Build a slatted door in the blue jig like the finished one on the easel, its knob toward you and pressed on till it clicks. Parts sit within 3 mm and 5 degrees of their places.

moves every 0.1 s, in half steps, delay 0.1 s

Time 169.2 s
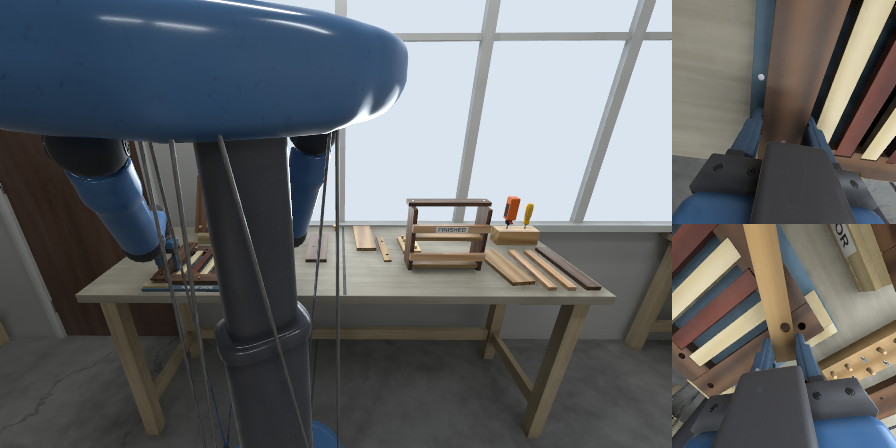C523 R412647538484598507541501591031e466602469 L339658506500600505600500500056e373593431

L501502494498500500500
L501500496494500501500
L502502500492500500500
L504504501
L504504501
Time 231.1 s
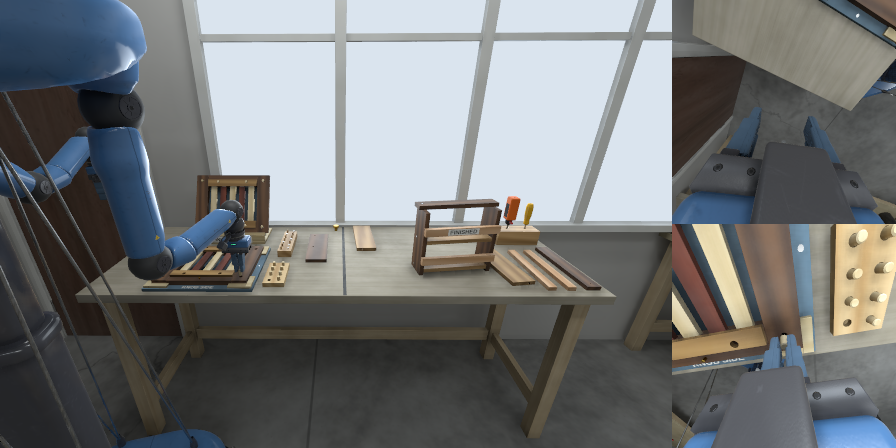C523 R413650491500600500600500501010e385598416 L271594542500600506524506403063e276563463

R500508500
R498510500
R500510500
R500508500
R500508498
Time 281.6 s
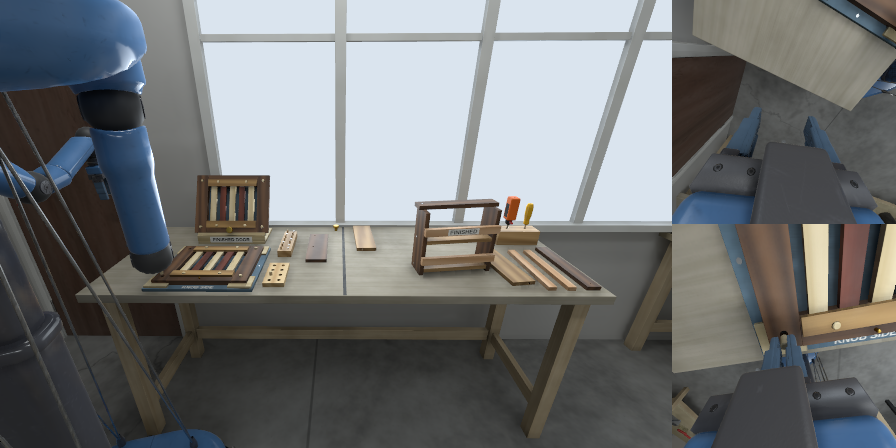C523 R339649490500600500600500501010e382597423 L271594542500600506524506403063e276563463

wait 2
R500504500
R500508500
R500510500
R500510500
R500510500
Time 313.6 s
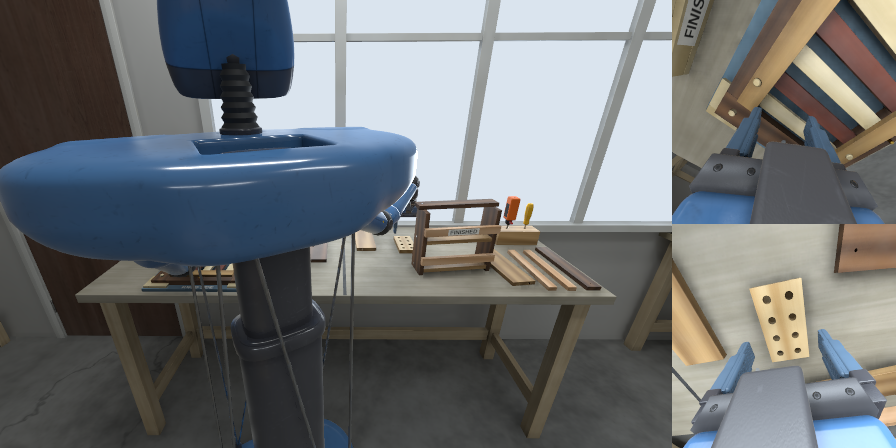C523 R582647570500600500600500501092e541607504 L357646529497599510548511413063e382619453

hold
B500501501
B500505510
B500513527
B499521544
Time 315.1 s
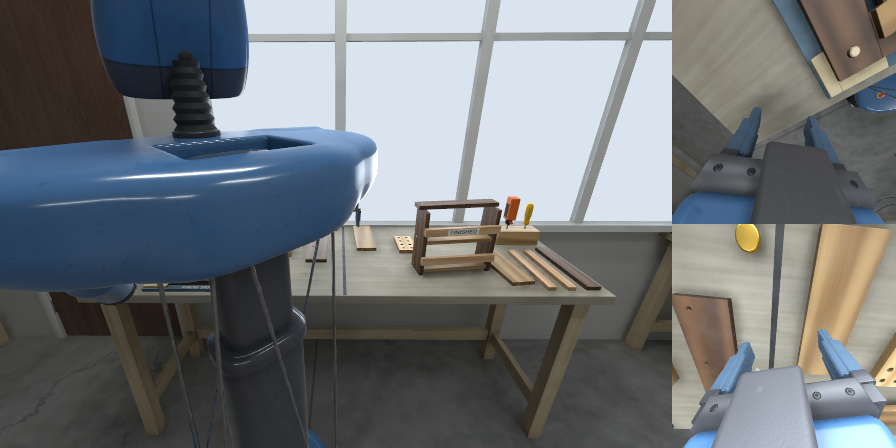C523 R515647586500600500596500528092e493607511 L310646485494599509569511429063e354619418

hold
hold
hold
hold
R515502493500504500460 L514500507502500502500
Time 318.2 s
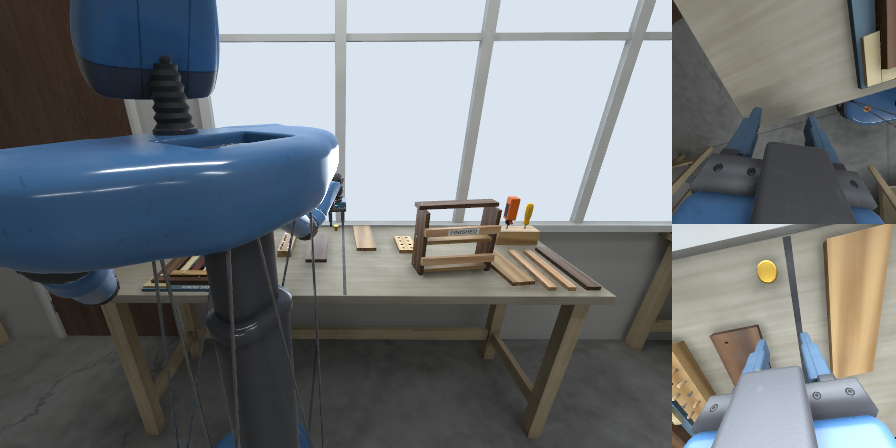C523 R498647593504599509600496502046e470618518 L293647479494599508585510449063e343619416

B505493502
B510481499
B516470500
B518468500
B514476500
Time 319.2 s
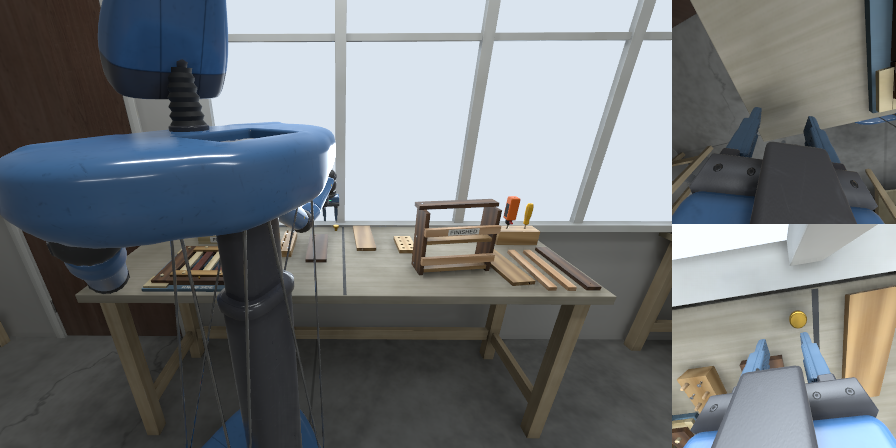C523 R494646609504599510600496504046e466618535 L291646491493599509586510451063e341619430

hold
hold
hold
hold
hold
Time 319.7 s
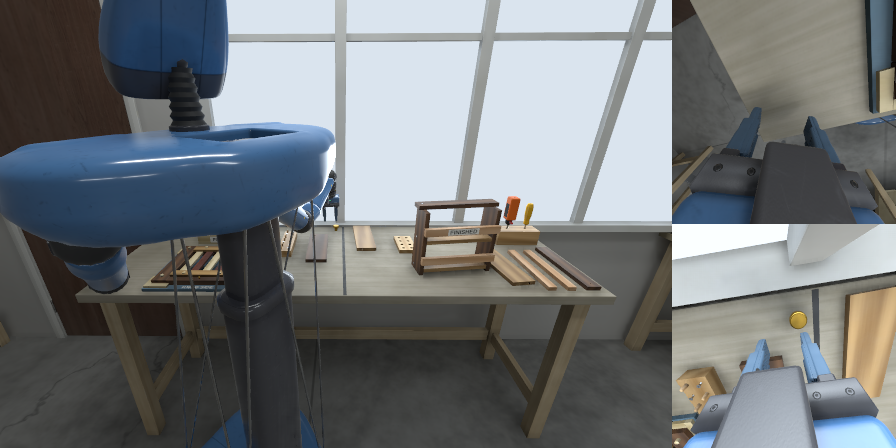C523 R494647611504599509600496504046e466618535 L291647492493599508586510450063e342619430

R509496506496500501500
R521496514493500504500
R535494519491500504500
R541492520489500504500
R532498516493500504500
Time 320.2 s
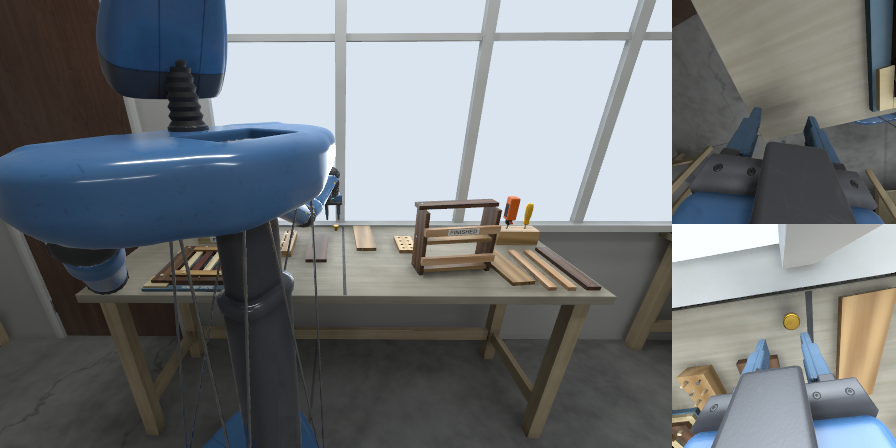C523 R497646612502600506600498504046e469612539 L290647492493599508586510451063e341619430

R518510506496500501500
R507516503498500500500
R500512502
hold
hold
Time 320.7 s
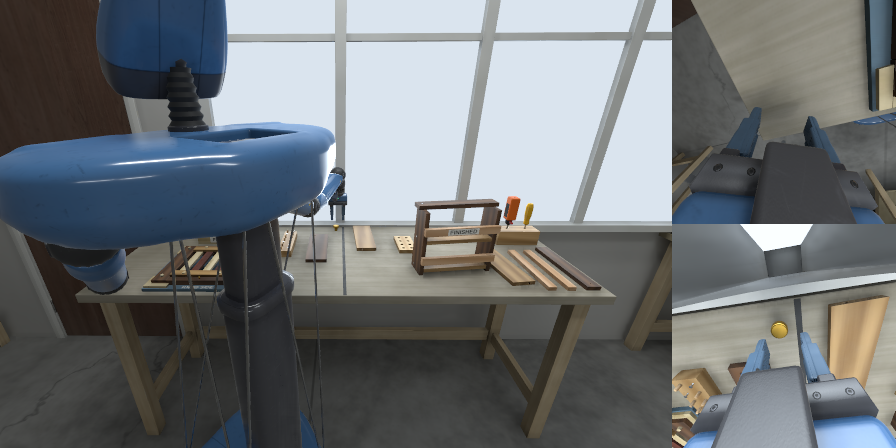C523 R502648615500600500600500504046e472604542 L290646491493599508586510451063e341619430

hold
R494512501
R491528504
R491544504
R495550503
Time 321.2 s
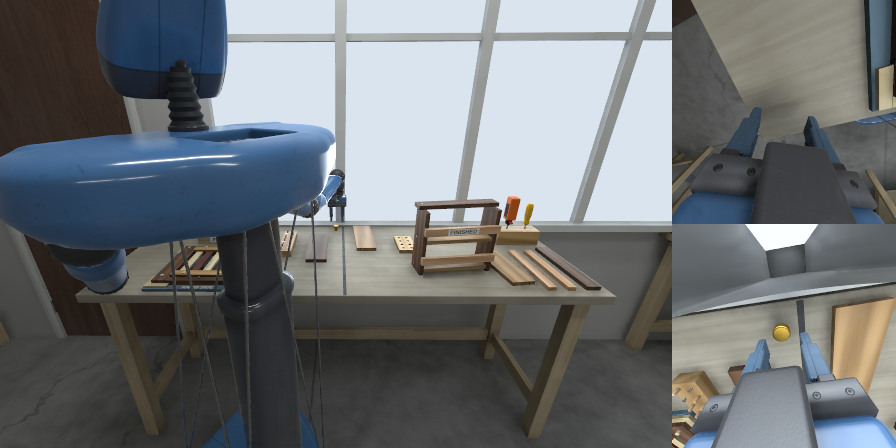C523 R501651615500600500600500504046e472605542 L291646491493599508586510451063e341619430

R498540500
R500522500
R500508500
hold
hold
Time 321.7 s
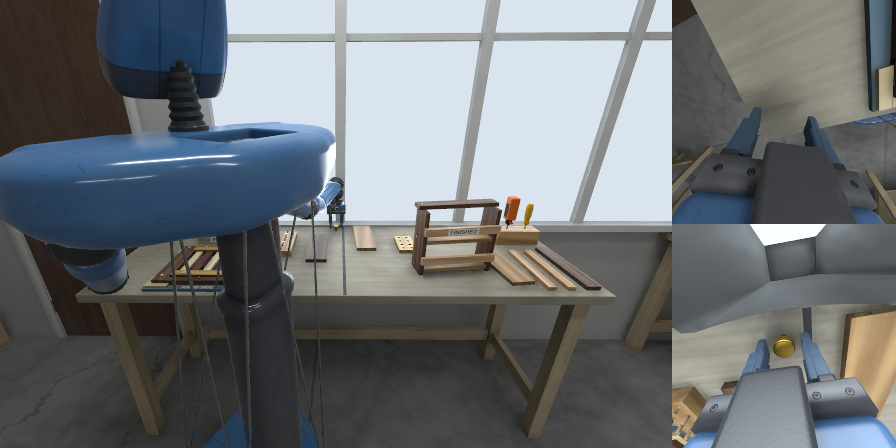C523 R501660616500600500600500504046e471606541 L291646492493599508586510451063e341619430

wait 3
R500500500
hold
hold
R500498500
R500498500500500500460
R500498500500500500460
R500500500500500500460
hold
R500498500500500500467
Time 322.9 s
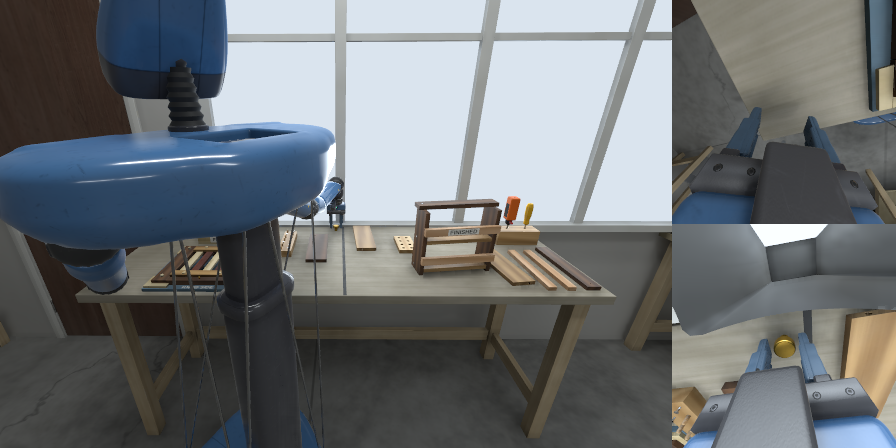C523 R500660616500600500600500504041e471606542 L291646491493599508586510451063e341619430

hold
hold
R500490498
R500478498
R500454498
R497432497
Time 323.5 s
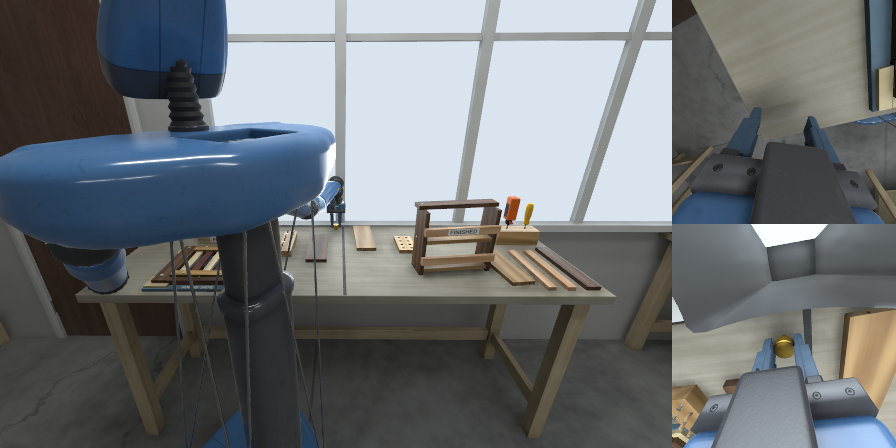C523 R500658616500600500600500504029e471606542 L291646492493599508586510451063e341619430

R485430487507500496500
R474442475515500493500
R471466471519500492500
R475484477521500491500
R485496487513500495500
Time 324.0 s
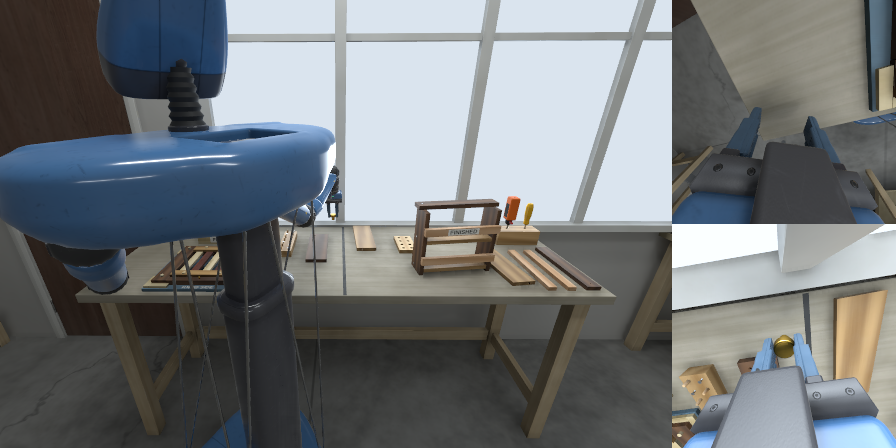C523 R497643612504600508600496504029e467615537 L291646492493599508586510451063e342619430

hold
hold
hold
hold
R500496498 L500498498
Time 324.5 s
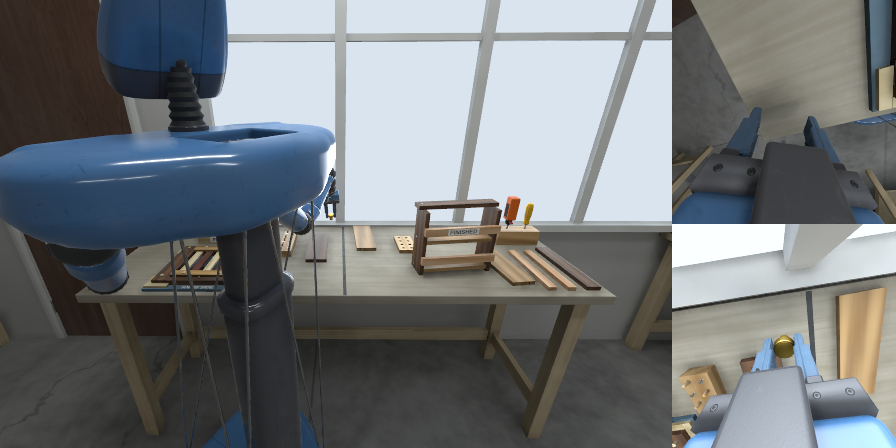C523 R494642610506599516600493503029e466620533 L291646492493599508586510451063e341619430

R500488498e500492498 L500490500e500490500
R500476498e500478498 L500476500e500476500
R500464500e500466498 L500464500e500464500
R502454500e500460500 L500454498e500458500
R502446500e503456503 L500446498e498456502
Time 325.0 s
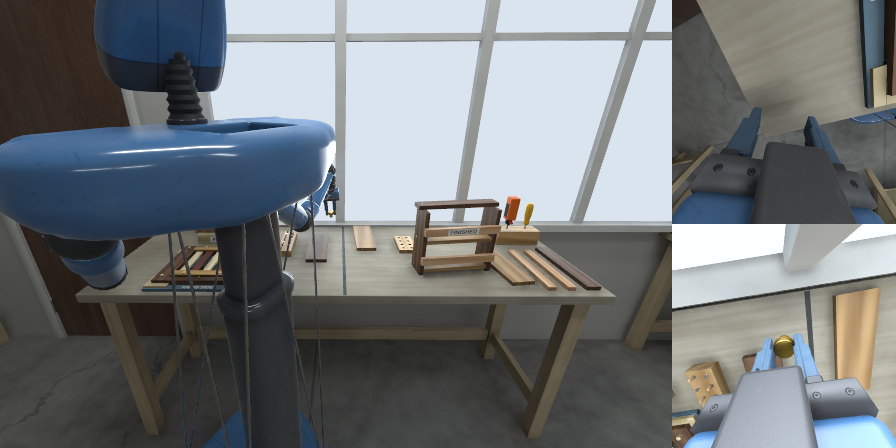C523 R494638610506598516600493503029e466616533 L290642492493599508586510451063e341614430

R500452498e500460502 L500454500e498460502
R500460498e500464500 L500462500e500462500
R500466500e500464498 L500466500e502464500
R500462500e500462498 L500462500e500462500
R500462498e500462498 L502462498e500462500
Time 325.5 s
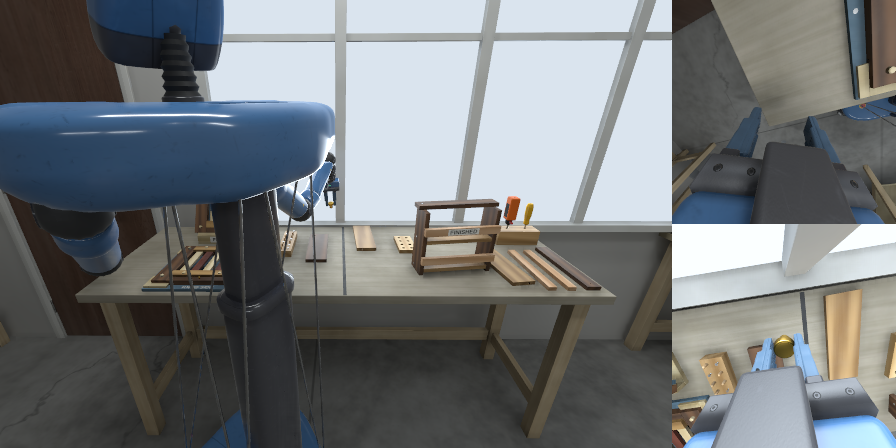C523 R494626610506598516600493503029e466604534 L290631492493599508586510451063e341603430

R500460498e500462498 L502460498e500460500
R500458500e500460500 L500460500e500460500
R500458500e500460500 L500460500e500460500
R500458500e500460500 L500458500e500460500
R500460500e500462498 L500460500e500460500
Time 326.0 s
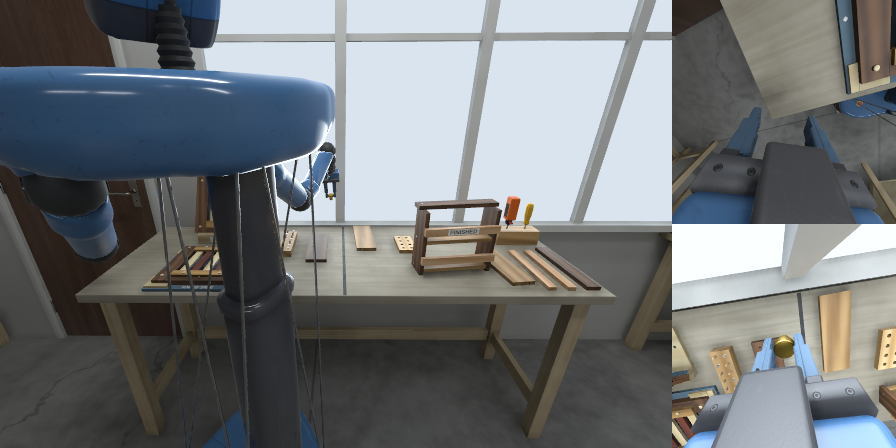C523 R494615610506598516600493503029e466593534 L291619492493599508586510451063e341592430

R500460500e500462498 L500462498e500460500
R500460498e500462498 L500462498e500460500
R500460498e500462498 L500460498e500460500
R500468498e499464496 L500468500e502462498
R500480500e499474496 L500480500e502472498
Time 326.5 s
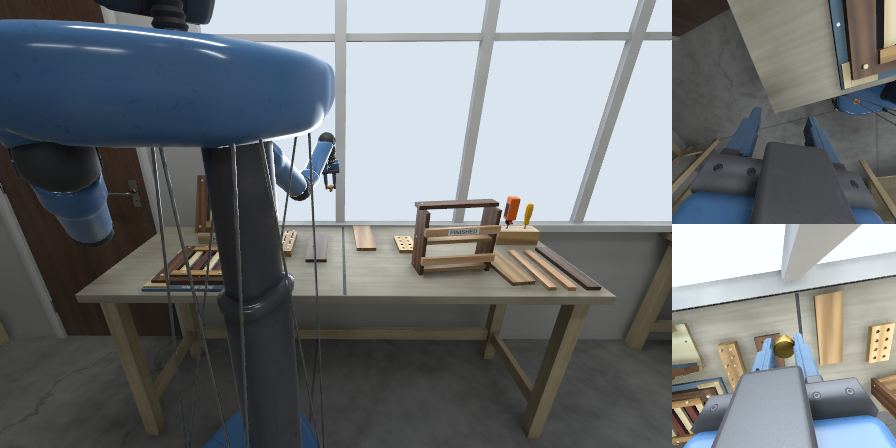C523 R494604610506598516600493503029e466583534 L291608492493599508586510451063e341581430

hold
R500496500
hold
hold
hold
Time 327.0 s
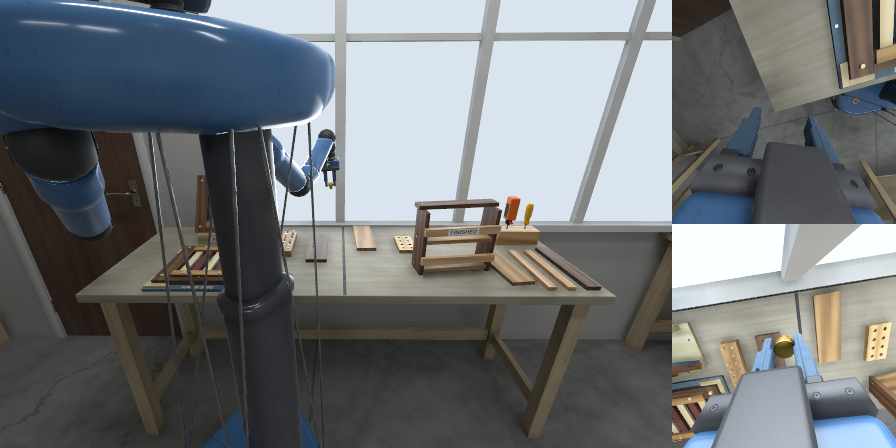C523 R494601610506599516600493503029e466579533 L291606492493599508586510451063e341578430

R488500490506500499500
R469506480513500495500
R443514463517500494500
R420518450518500496500
R407522440516500499500
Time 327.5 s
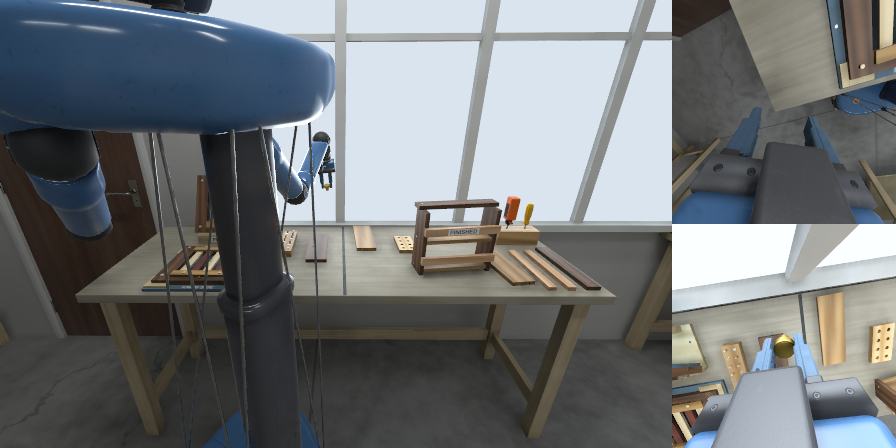C523 R488603606509597524599490503029e461588526 L291606492493599508586510451063e341578430

R403524437512500499500
R403526437509500502500
R401526437507498505500
R400528435506498507500
R400528433502498510500
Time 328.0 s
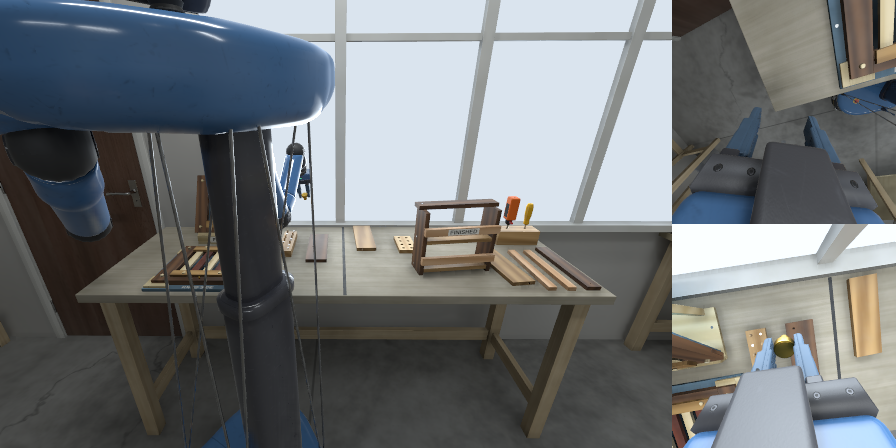C523 R462610589509593536599490502029e447604505 L290606492493599508586510451063e341578430

R398526434498498511500
R398526434498498511500
R399528431496498511500
R399528431494498511500
R398526432492498512500
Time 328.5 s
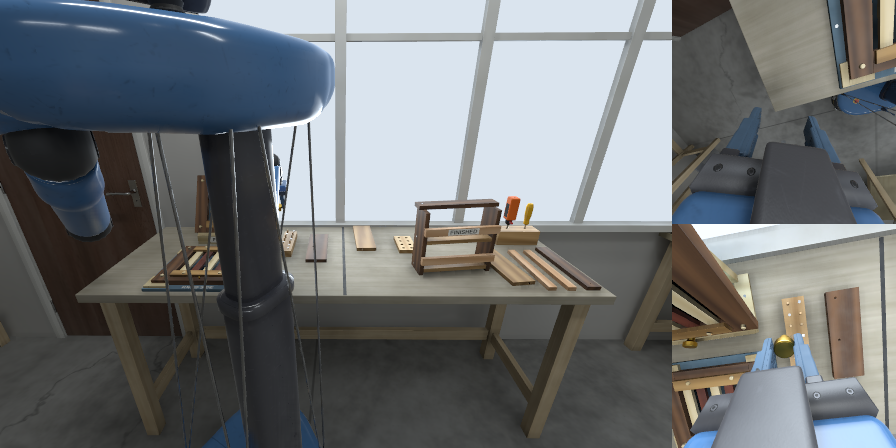C523 R434617570500593536600499503029e440610485 L290606492493599508586510451063e341578430

R398526432490498512500
R398528432488498511500
R399528430486498511500
R408528422486498509500
R420530413485496507500
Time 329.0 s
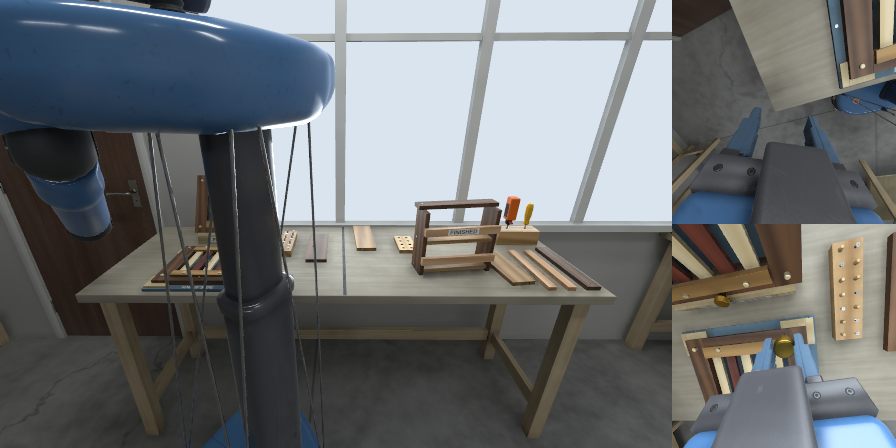C523 R407625551491596528600508504029e439612473 L290606492493599508586510451063e341578430

R434530402487498505500
R444530393486498503500
R451530388486498501500
R453530387484500499500
R452530390485500497500
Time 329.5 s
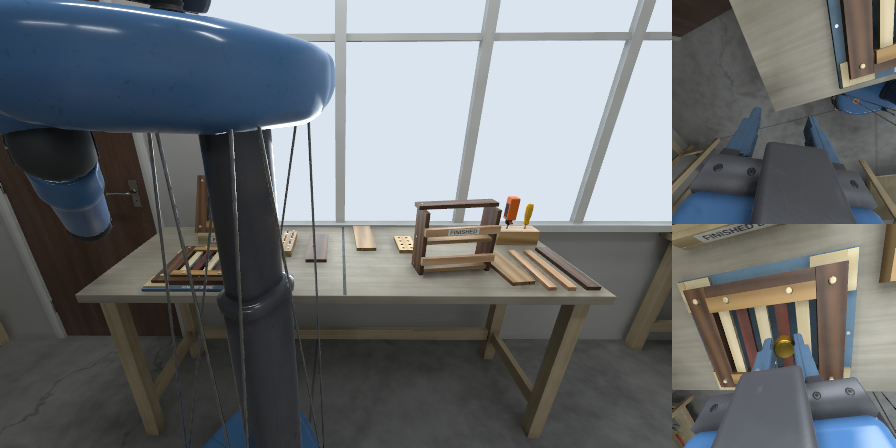C523 R390633523487598516599512505029e446611462 L290606492493599508586510451063e341578430

R452530390487498497500
R454532391487498495500
R458532399488500492500
R468536419490500490500
R480538445492500490500
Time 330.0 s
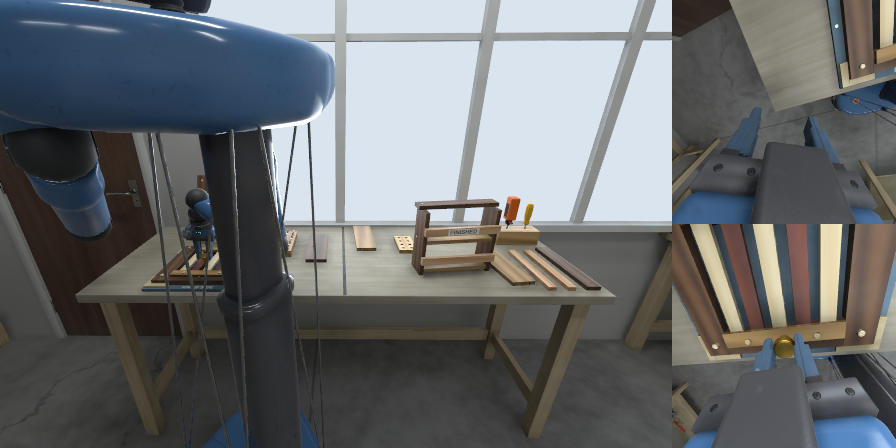C523 R379640497491599506600508504029e452611464 L290606492493599508586510451063e341578430

R490530473494500491500
R498520490496500493500
R500510498
hold
hold
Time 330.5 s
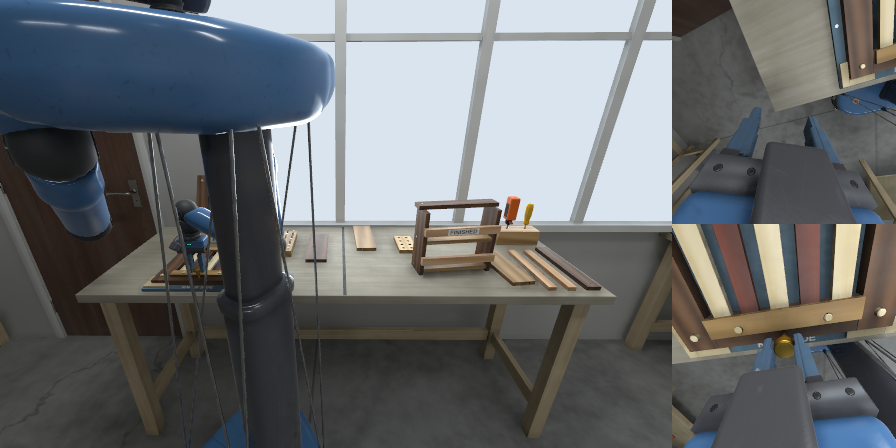C523 R376648486500600501600500504029e450611465 L290606492493599508586510451063e341578430

hold
hold
R500500500
R502502500498498500500
R502504500
R500508500
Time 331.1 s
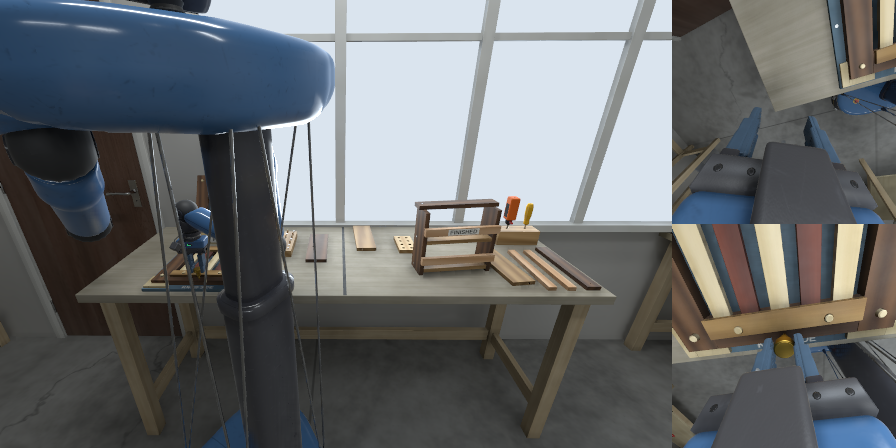C523 R376648486500600500600500505029e450611465 L290606492493599508586510451063e341578430

R500510500
R500510500
R500508500
R500510500
R500508500
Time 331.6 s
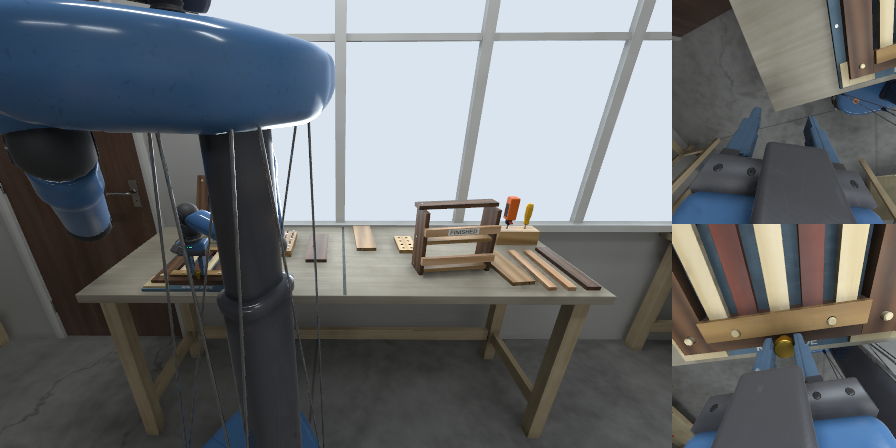C523 R376651486500600500600500505029e451611465 L290606492493599508586510451063e341578430

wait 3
R500506500
R502512500
R502518500
R502522500
R500526500
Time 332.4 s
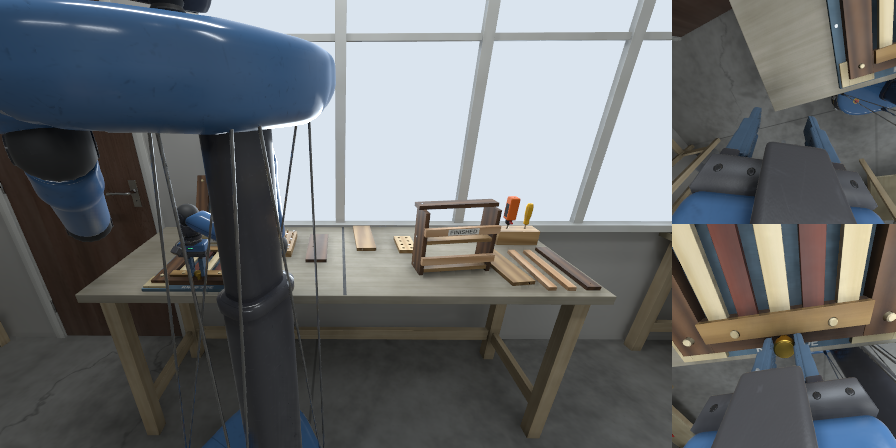C523 R376652486499600500600501505029e451611465 L291605491493599508586510451063e341578430

R500530502
R500532502
hold
hold
hold
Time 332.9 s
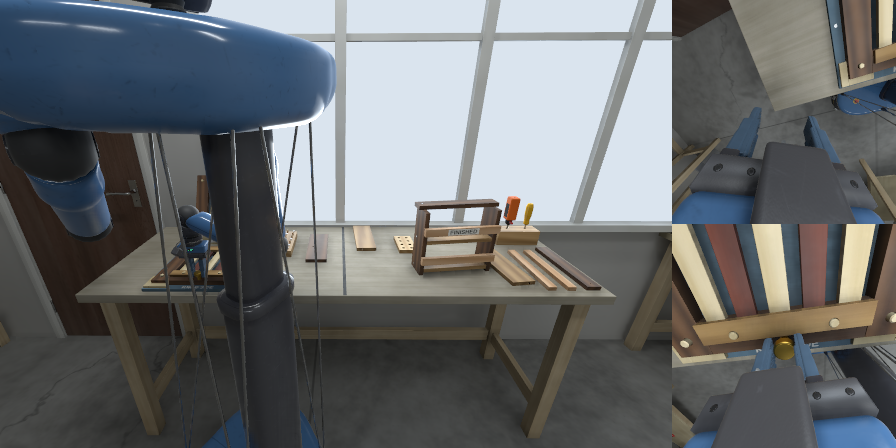C523 R376653486499600500600501505029e451611465 L291605491493599509586510451063e342578430

R500514502
R500504502
R500498502
R500494500
R500492500
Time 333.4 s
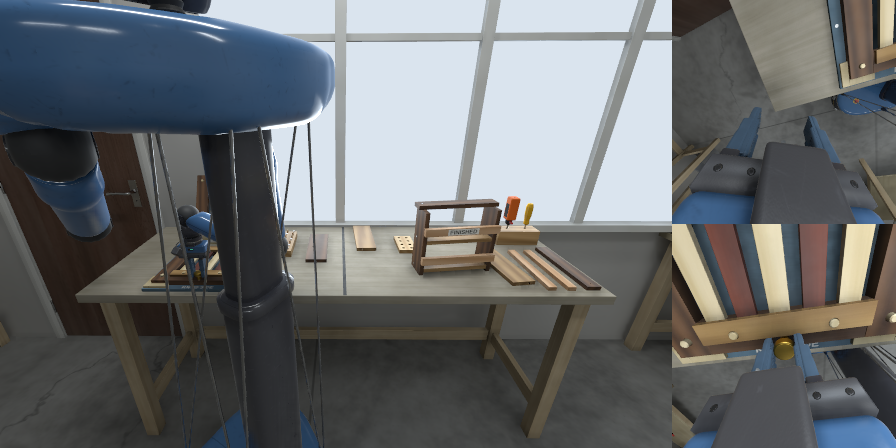C523 R376653486499600499600501505029e452611465 L290606492493599508586510451063e341578430

hold
hold
hold
R500498500
hold
hold
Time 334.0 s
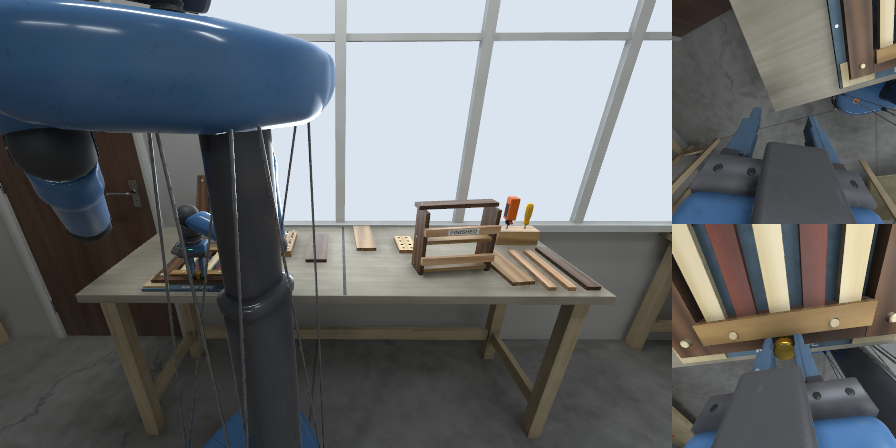C523 R376653486500600500600500505029e451611465 L290605492493599508586510451063e341578430

hold
R500498500500500500517
hold
hold
hold
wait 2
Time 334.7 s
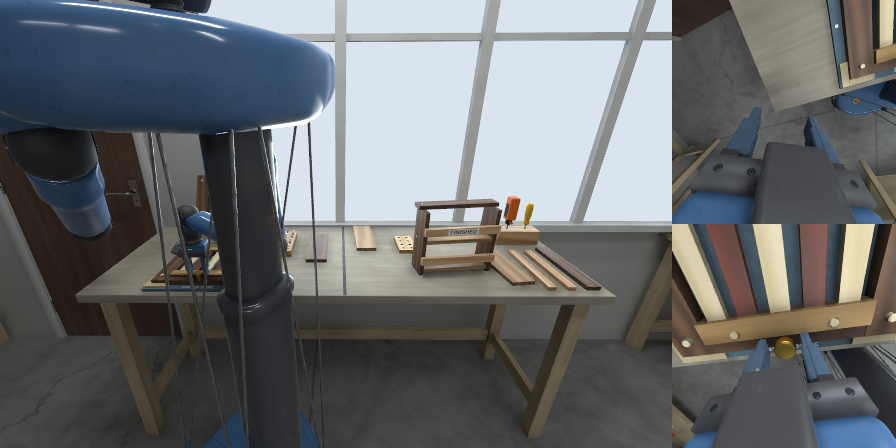C523 R376652487499600500600501505046e451611465 L290605492493599508586510451063e341578430

hold
R502496500
R502490500
R502480500
R500472500
R498474500502500502500
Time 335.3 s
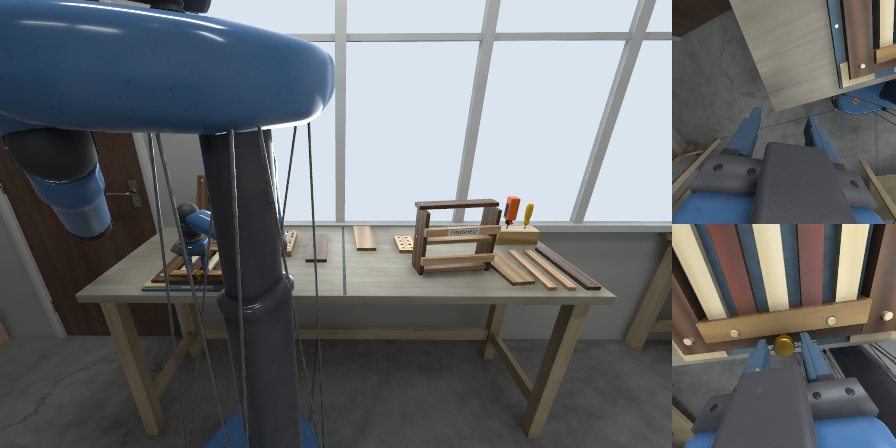C523 R376650486499600500600501505046e451611465 L290606492493599508586510451063e341578430

R498478500503500503500
R500486500501500504500
hold
hold
hold
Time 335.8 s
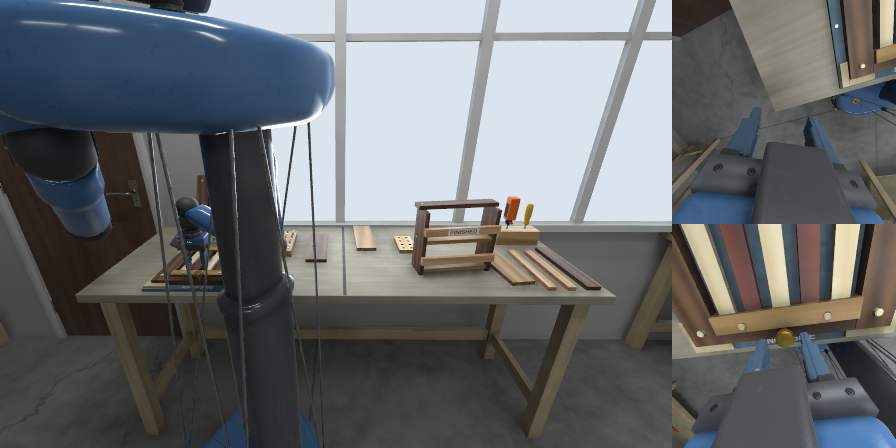C523 R376645487497600501600503505046e451611465 L290606492493599508586510451063e341578430

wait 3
R500500498
hold
R500500500
hold
R502498498500500500540 L500498500500500500531
R506490491500500502540
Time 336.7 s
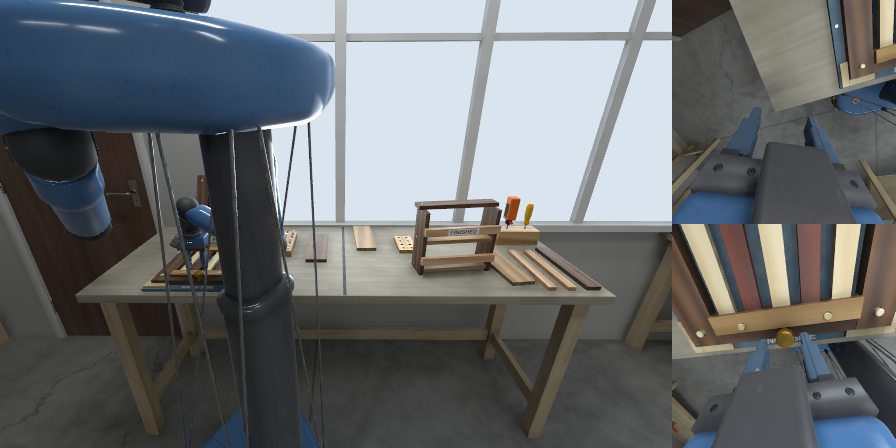C523 R376646486497600501600503505046e451611465 L290606492493599508586510451063e341578430

R512478481501500506540
R520466471502500510540 L502500498
R522462467503500512527
R518470472502500510500
R511482483
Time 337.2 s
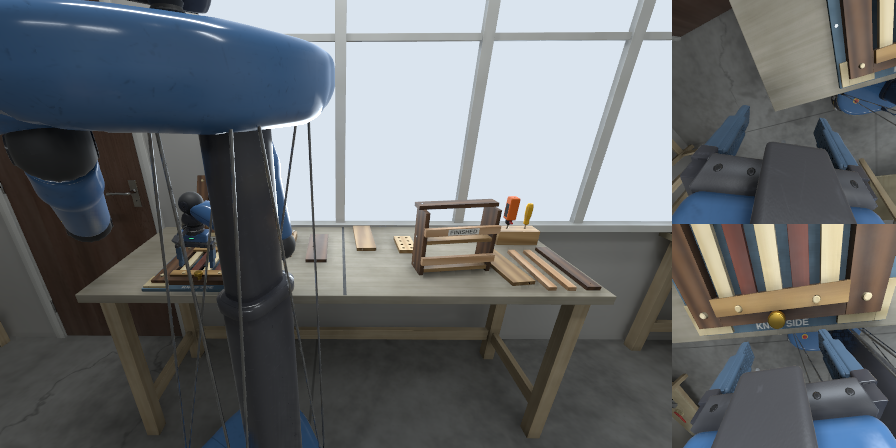C523 R380638480490599502599510505094e458610464 L291605491493599508586510451094e341578430

R505492493498500502500
hold
hold
hold
hold
hold
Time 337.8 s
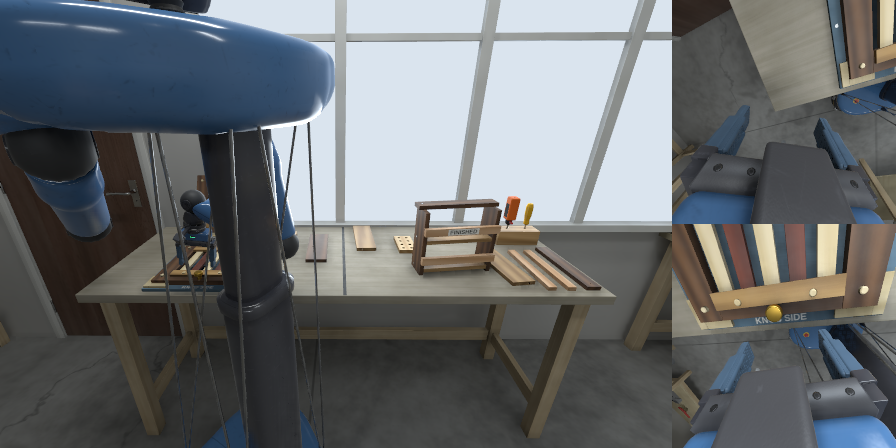C523 R381637479488599502599512505094e461610464 L290606491493599508586510451094e341578430

hold
hold
hold
hold
hold
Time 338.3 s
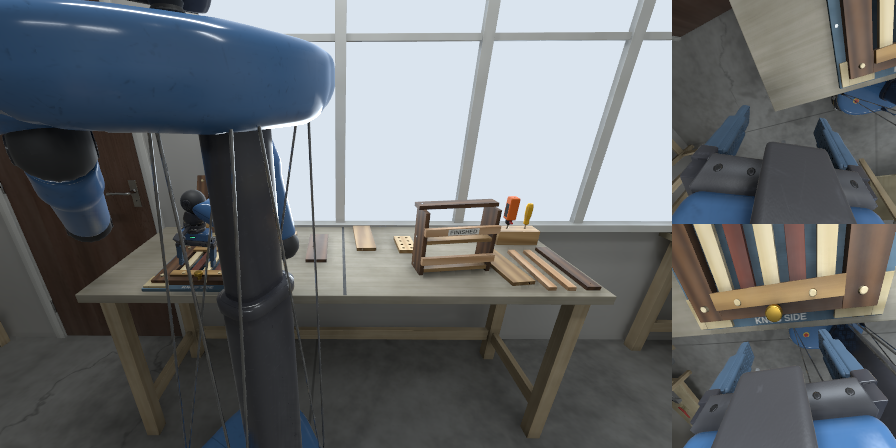C523 R381637479488599502599512505094e461610464 L290606491493599508586510451094e341578430

hold
hold
hold
hold
hold
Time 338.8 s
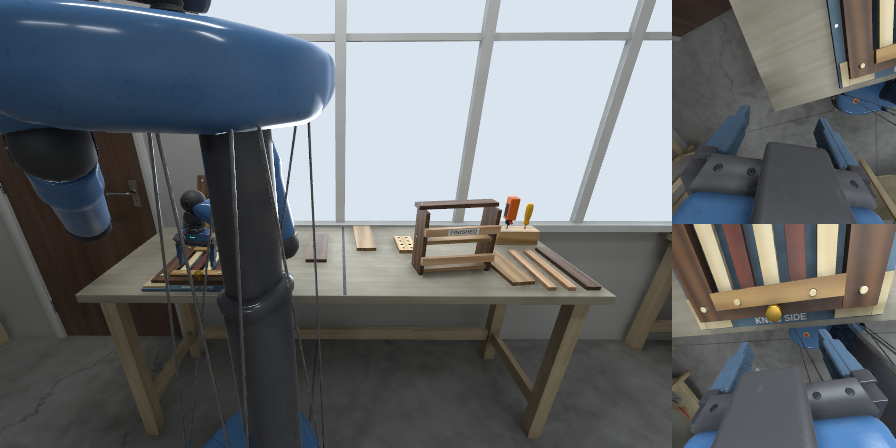C523 R381637479488599502599512505094e461610464 L291605491493599508586510451094e341578430

done
